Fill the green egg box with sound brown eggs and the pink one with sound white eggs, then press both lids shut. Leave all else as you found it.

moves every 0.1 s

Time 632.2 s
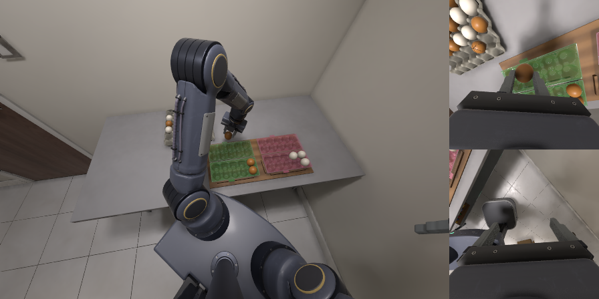C558 R631606250500600500583500444110e571532202 L503659369479597509591523465037e486542323 E535558

L528500449499511500500
L528501450499511500500
L527503453500511500500
L523506457500511500500
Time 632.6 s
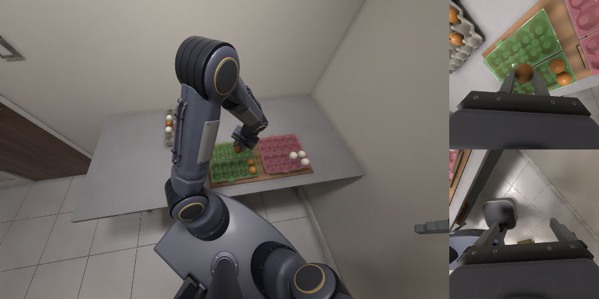C558 R631606250500600500583500444110e571532202 L515660349480597512584523451037e491539315 E535558

L517509468500509500500
L510511480499505500500
L504508491
hold
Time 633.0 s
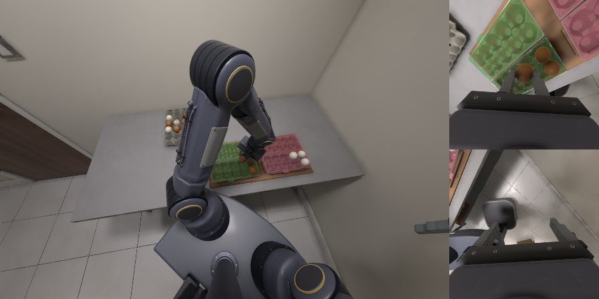C558 R631606250500600500583500444110e571532202 L521664340481597513579524443037e496540313 E535558

hold
L499499499
L500500499
L500507500
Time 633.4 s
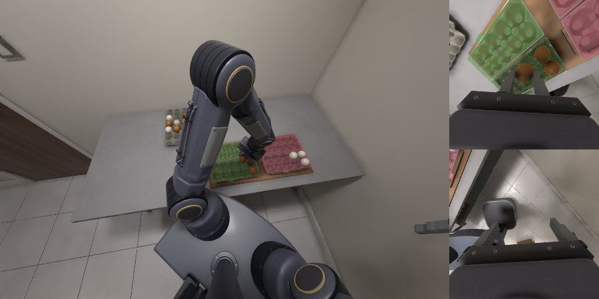C558 R631606250500600500583500444110e571532202 L521664340481597513579523443037e496540313 E535558

L499515500500500499500
L498524501
L499530500
L499527500
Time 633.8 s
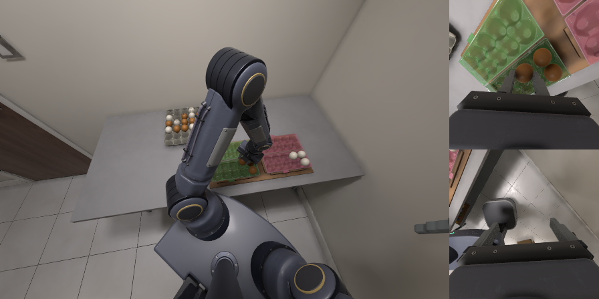C558 R631606250500600500583500444110e571532202 L521673340482597513579523443037e504545316 E535558

L499520500500500499506
L499511500
hold
hold
